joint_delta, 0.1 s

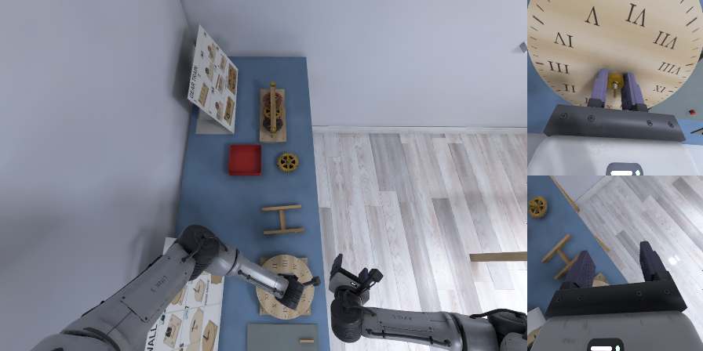R joints 6 51 -88 125 -36 -99 -61, 205 -266 234, 66 -38 -64, -50 -87 0, 71. L joints 36 -6 -129 75 35 -60 -150, 136 -81 51, 1 -2 -100, -100 -6 -1, 25. Torso joints 701. Base. Head 0 69. Camera 216 0 984, 36 0 -93, 0 -100 0

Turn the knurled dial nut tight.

L501500499502500499498511 B500500500
